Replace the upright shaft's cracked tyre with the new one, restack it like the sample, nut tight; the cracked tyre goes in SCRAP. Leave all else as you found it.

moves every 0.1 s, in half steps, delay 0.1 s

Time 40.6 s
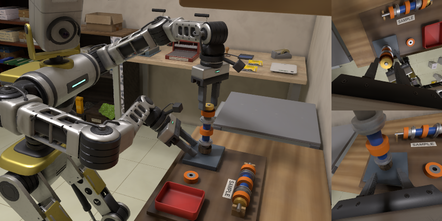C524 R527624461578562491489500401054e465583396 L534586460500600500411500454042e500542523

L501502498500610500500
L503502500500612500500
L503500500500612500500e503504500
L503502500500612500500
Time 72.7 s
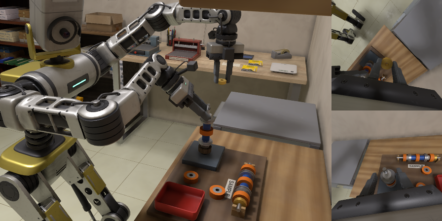C524 R535592460576564491489500401054e466569399 L549578494500600500599500514029e495531542

hold
hold
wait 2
R500500500500500500460
R500500500500500500460
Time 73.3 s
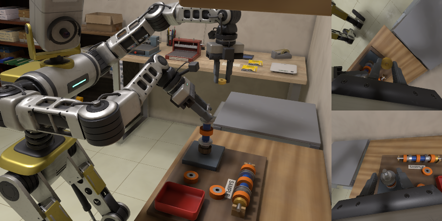C524 R536592460576564491489500401043e466569399 L549578494500600500599500514029e495531542

R500500500500500500460
R500500500500500500490
R500492500500500500490
R500476500500500500490
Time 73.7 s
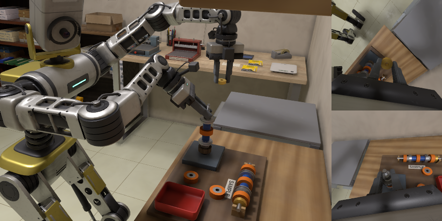C524 R536592460576564491489500401022e466569399 L549578494500600500599500514029e495531542

R500452500e499468507
R500428500e498454511
R501430480
R503458444
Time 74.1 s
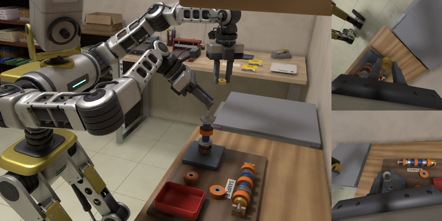C524 R536579459576564491489500401022e465561399 L549578495500600500599500514029e495531542

R505496417
R506526410
R506546413
R505558420
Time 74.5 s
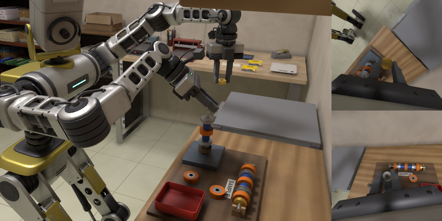C524 R537582440576564492489500401022e458566386 L549578494500600500599500514029e495531542

R505568427
R505576436
R504582440
R503584444
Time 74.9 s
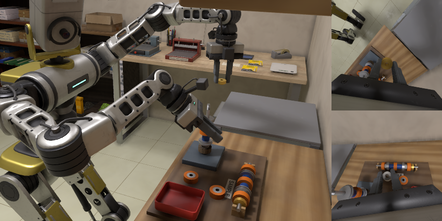C524 R538599425576564491489500401022e449576377 L549578494500600500599500514029e495531542

R502584449e465534473
R504584453 Le498498499
R504576461
R501564477
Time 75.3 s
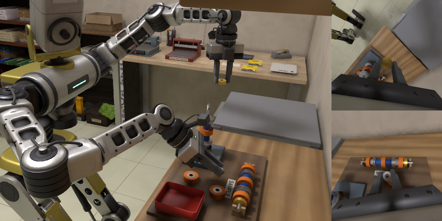C524 R539616415576564492489500401022e443583372 L549577494500600500599500514029e495531541

R499546492
R500528497
R498514499
hold
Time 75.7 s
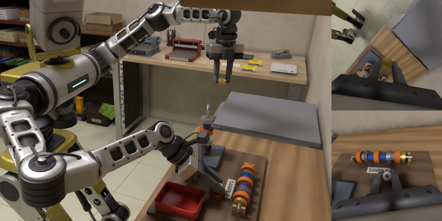C524 R539624414576564491489500401022e442587372 L549578494500600500599500514029e495531541

R500500500
hold
hold
R500500500500500500536
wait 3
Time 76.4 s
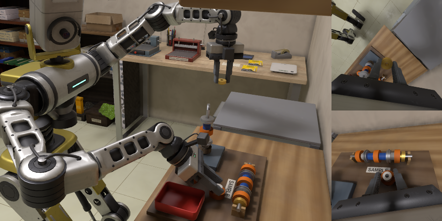C524 R539624414576564491489500401058e442587372 L549578494500600500599500514029e495531541

R497494500
R493482502
R485462511
R478444526
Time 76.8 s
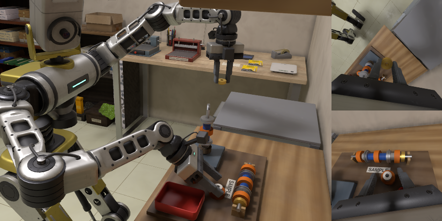C524 R538621414576564491489500401058e441585372 L549578494500600500599500514029e495531541

R475434544
R476434564
R477436573
R476440577
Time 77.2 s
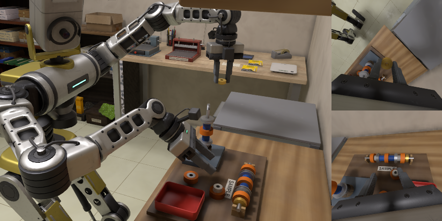C524 R532607425576564492489500401058e447580375 L549578494500600500599500514029e495531541

R475444581
R474452583e546462545
R472460587
R473468590
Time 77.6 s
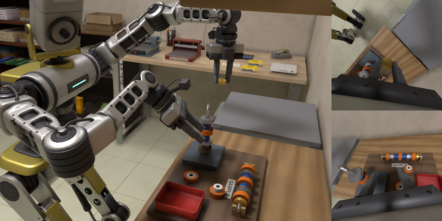C524 R527595443576564491489500401058e457572385 L549577494500600500599500514029e495531542

R489480583
R518496568
R542510544
R552516516
